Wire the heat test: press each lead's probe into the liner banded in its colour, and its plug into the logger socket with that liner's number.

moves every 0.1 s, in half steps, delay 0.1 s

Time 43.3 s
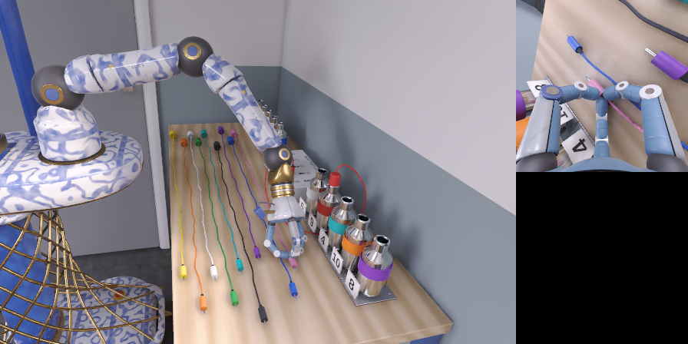C528 R527636399517577439479563575007t500488631i510505632m490505632e461534462

hold
hold
R500494500i495498497m505498496
R499480502t500503499i494497496m506497495
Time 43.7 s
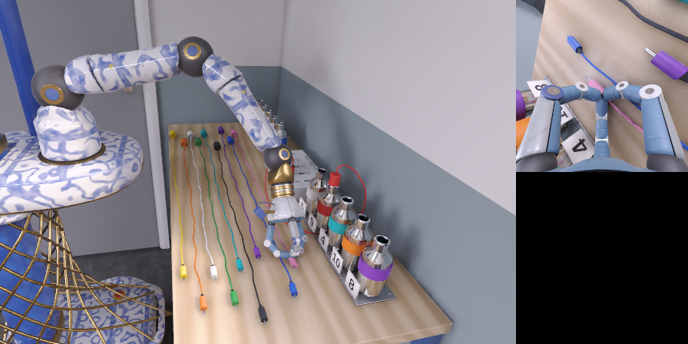C528 R527636399517577439479563575006t500489630i510505632m490505632e461534462

R498462508i494498497m506497496
R496450515502500501500t500502500i495499498m505498498
R494438531506502500500
R486434550511508497500i495499498m505499498e471436515
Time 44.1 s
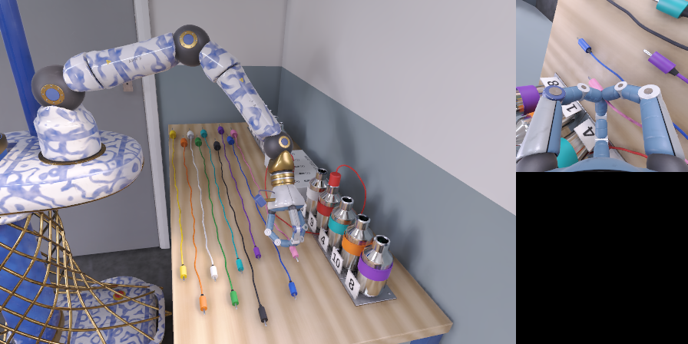C528 R526627401517578440479562575002t500492630i509504632m491504632e458527462

R477440577522514494500t500502500i495498497m506498497e465430513
R471450600533520492500t500502499i494498496m506498496
R468454611538522491500t500503498i493497495m507497495
R469456616539524492500i492497495m508497495
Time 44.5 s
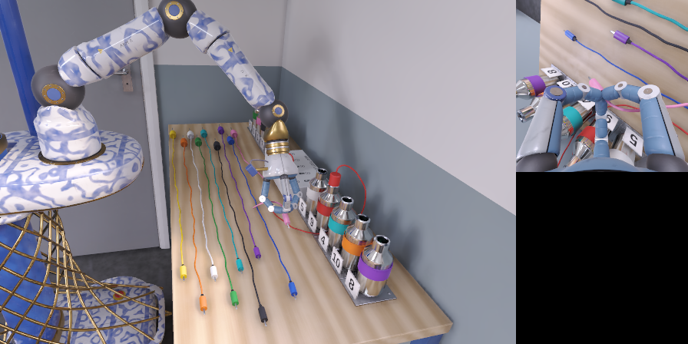C528 R521615420516587454492548588002t500492631i509504632m492504632e451511465

R471458616539524492500
R473462617541524492500t500503499
R478468618542524491500
R484472622542524491500
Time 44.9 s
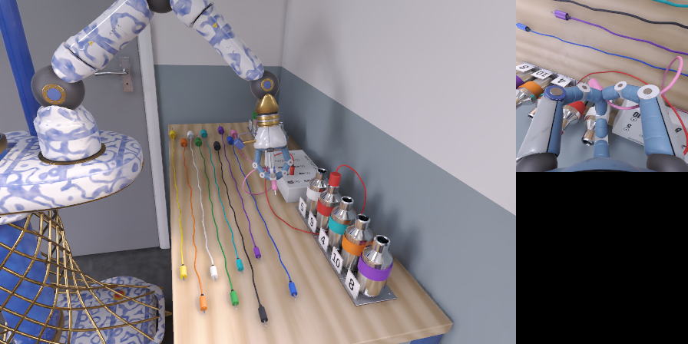C528 R515606446517596478511520597002t500493631i509504632m492504632e441498464

R491478624542524491500
R495484625542524491500
R502490625542524491500
R507496626542524491500
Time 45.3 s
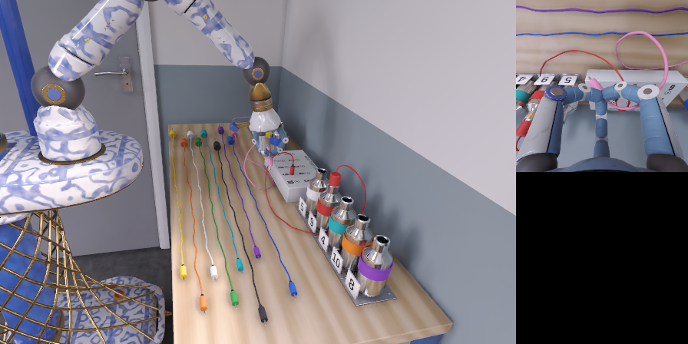C528 R513602474523597504529489595001t500493631i509504632m492504633e435492463

R512500625542522491500
R514504624542522491500e511512505
R514504624540522490500
R516506618538522490500
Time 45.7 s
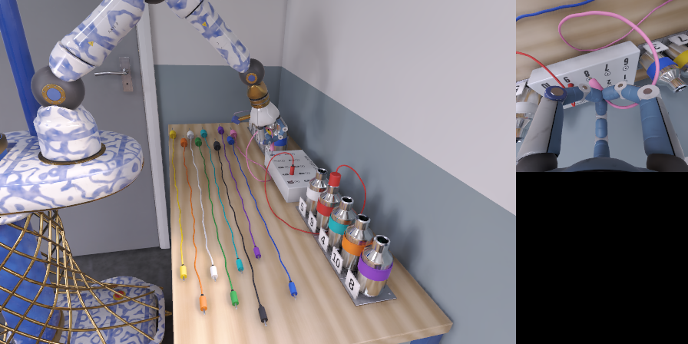C528 R516602502533590528542460581001t500493631i509504632m492504633e436493464

R519520590536520491500
R525532561531516492500
R527534532522514494500
R522530512516510494500
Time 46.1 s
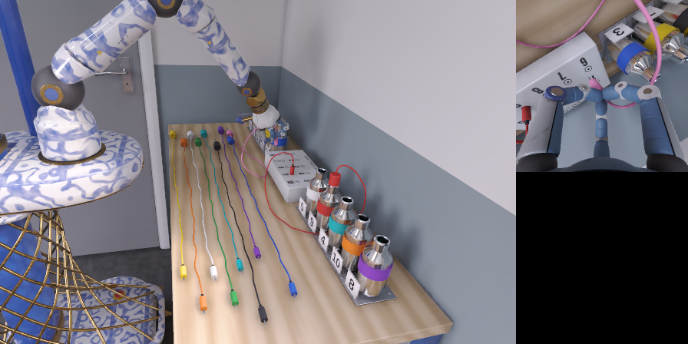C528 R521607520543580542549440564001t500493631i509504632m492504633e443500463

R512518503509504496500
hold
hold
R501502498502500501500
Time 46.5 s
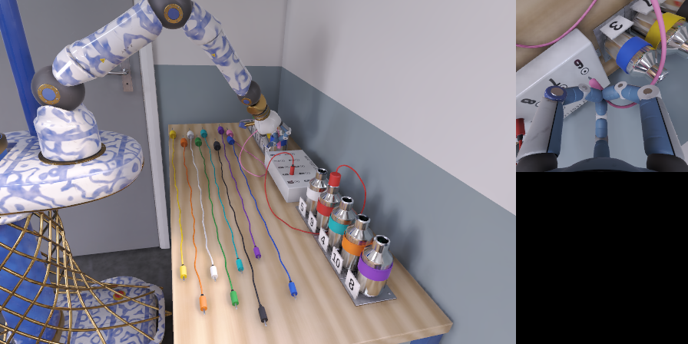C528 R523610521546577545550436559001t500493631i509504632m492504633e448506457

hold
R500500500
hold
hold
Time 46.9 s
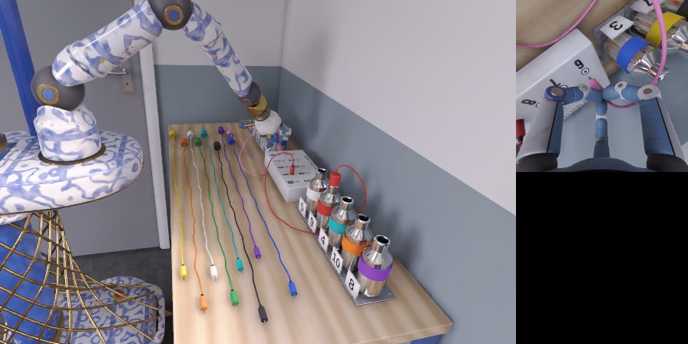C528 R523610521545577546550436558001t500493631i509504632m492504633e449506456

hold
R500500500499500502500
R502504499501500504500
R502506499502500509500
R502506499502500509500
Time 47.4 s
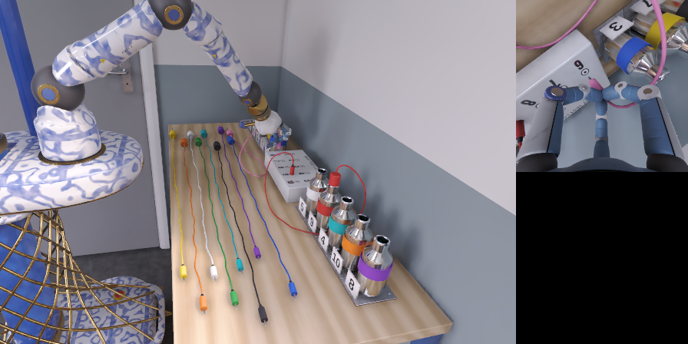C528 R523610521544577546551436558001t500493631i509504632m492504633e449506457

R504506499502500509500
R502506499502500509500
R502506499500500506500
R500508500
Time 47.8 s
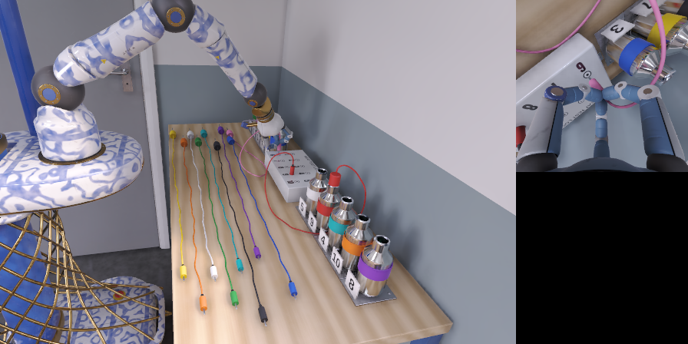C528 R524612521539580547555439557001t500493631i509504632m492504633e450508458

R500510500
R500510500
R500510500
R501510498
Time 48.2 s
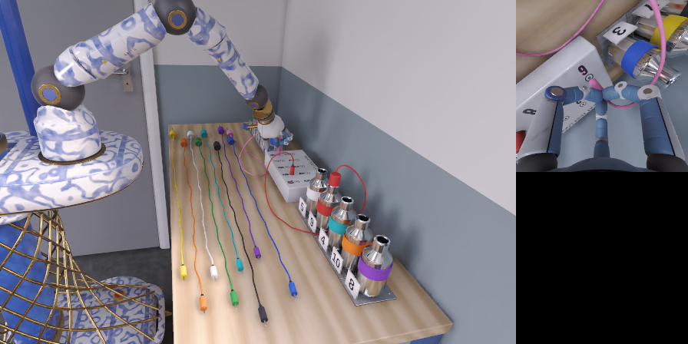C528 R524614521538580547556440557001t500493631i509504632m492504633e450509459

R501510498
R500500500
hold
hold
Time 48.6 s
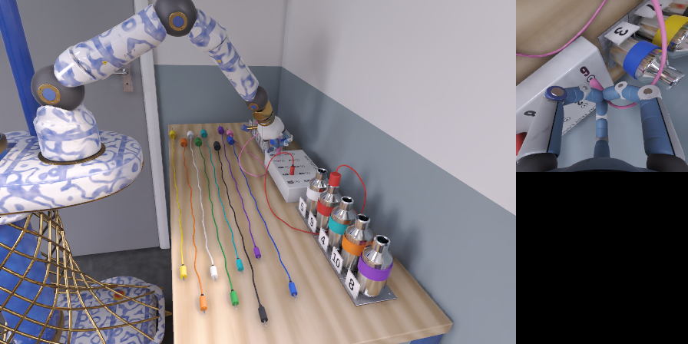C528 R524615521537580547556440557001t500493631i509504632m492504633e451510458

hold
hold
hold
R500500500i492497495
R500506500t500501499i494498496m506497496
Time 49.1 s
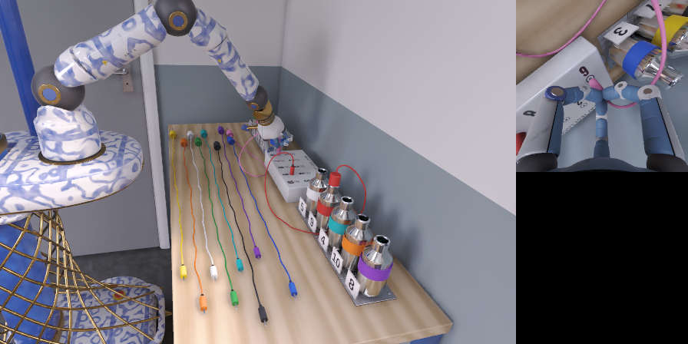C528 R524615521538580547556440557001t500493631i509504633m492504633e451510459

R500512500
R500520500i493497496
R498524499t500502499m507496495
R498526501i492496495m508496495
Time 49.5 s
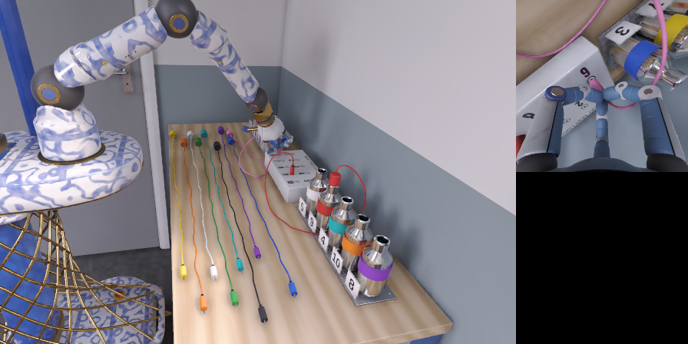C528 R524616521538580547556440557002t500494630i509505632m491505632e452511458

R498530501499500502500t500502500m509495495
Rm508495495
R499518502i492495496m507495496
R499504502i491495495m508494495
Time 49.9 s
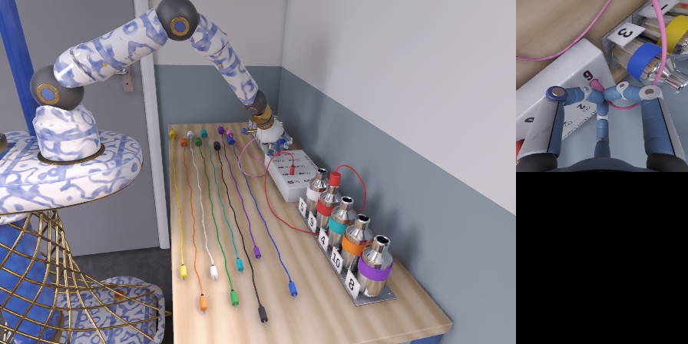C528 R524618521538580547556440557002t500495629i510506632m492506632e452512457

R499492502
R501490502
Ri492496495m507496495
R500496500m508496494
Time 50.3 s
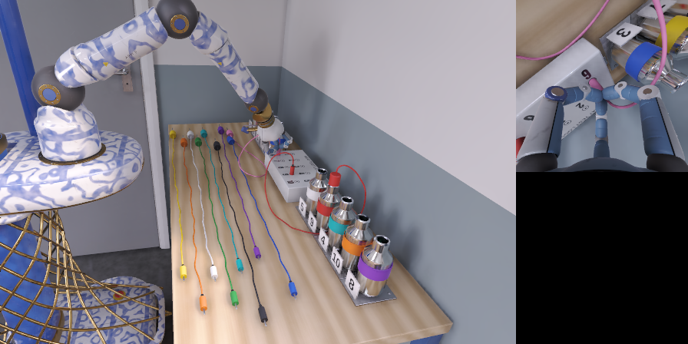C528 R524617521538580547556440557001t500493631i509504633m492504633e452511458

Rt500503498i491496494m509496494
hold
Rt500500499i495499495m505498496
R500496500t500495501i500502498m499502498
Rt500492501i505505499m495505499
R499496498t500496502i502503500m498503500
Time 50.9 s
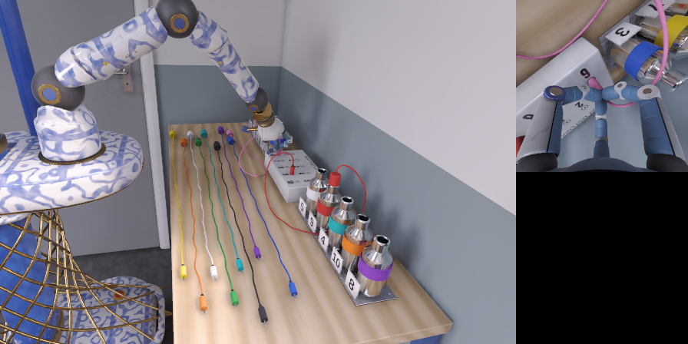C528 R524616521538580547556440557003t500491631i509504632m491504632e451511458

R493484494t500493501i507505501m493505501
R490470489t500491501i508505501m492505501
R488456484t500492500
R486450482
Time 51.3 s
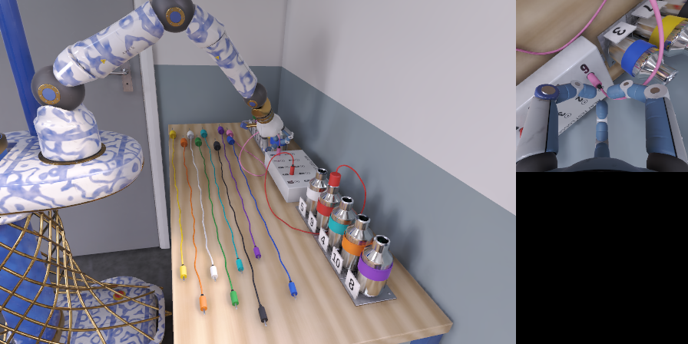C528 R522611519538580547556440557021t500481633i516509633m484509632e450508457

R490460485i502501500
R492476490
R497490497
hold
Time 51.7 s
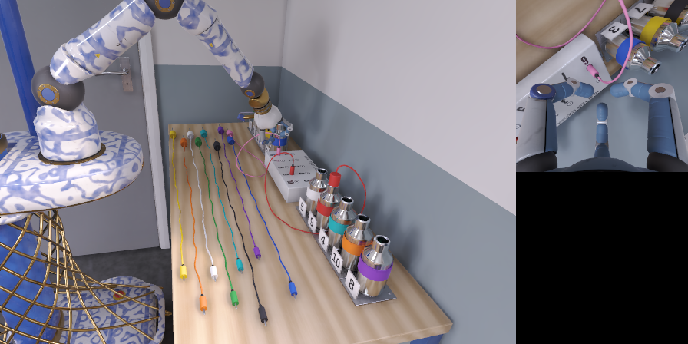C528 R520604516538580547556440557028t500478633i519511633m481511633e445501455

hold
hold
B500501500
B500507500
B499518500
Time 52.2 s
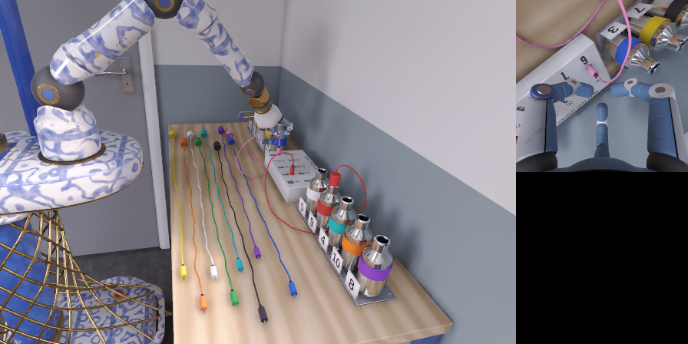C528 R520604517538580547556440557028t500478633i519511633m481511633e445501456

B498530500
R497498503500500500500 B498536500
B498536500
R501500498 B499530500
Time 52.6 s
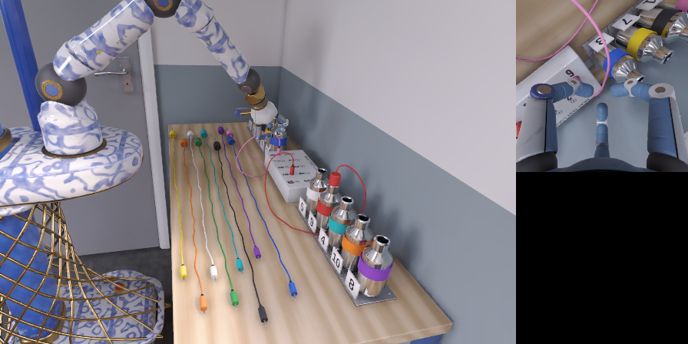C528 R517604528538580547556440557028t500478633i519511633m481511633e441501466

B499519500
B500507500
hold
hold
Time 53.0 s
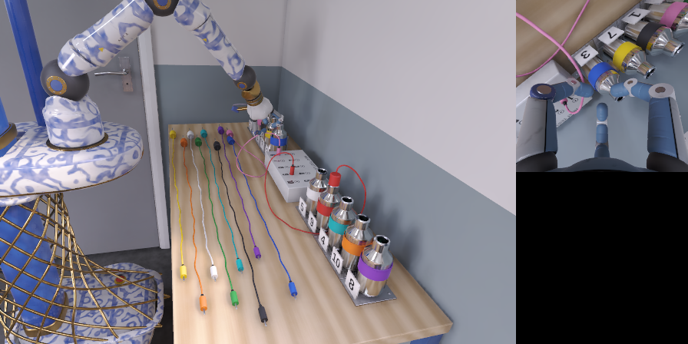C528 R514604537538580547556440557028t500478633i519511633m481511633e438501475

hold
hold
hold
R491500504501506504500t500496500i503502500m497502500
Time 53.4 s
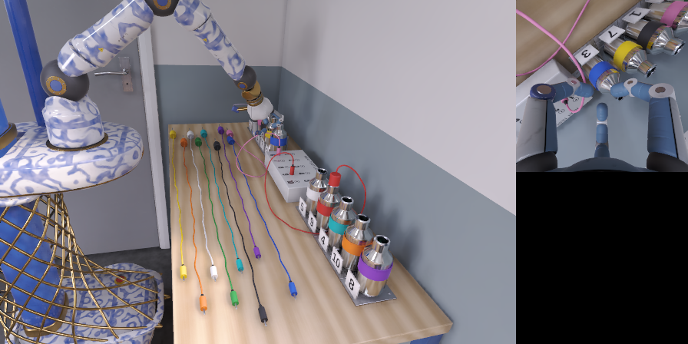C528 R514604536538580547556440557028t500478633i519511633m481511633e438501475

R481498509503512511500t500492500i507504500m493504500
R469498514503520519500
R457500520503528526500
R452498524504534530500
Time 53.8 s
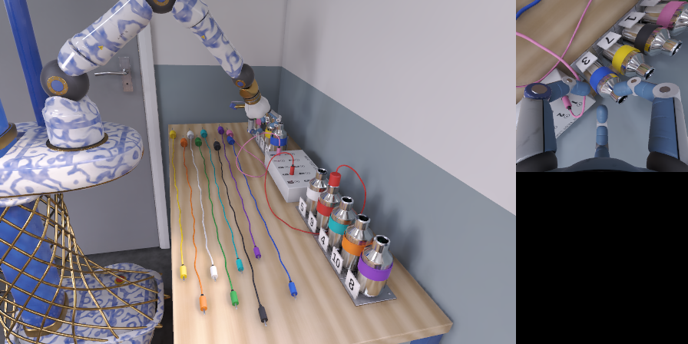C528 R510604538535582545566444550040t500472633i524514633m476514633e436498479

R451498528506536533500
R450500530508536533500
R454502533507536535500
R457502536505536535500
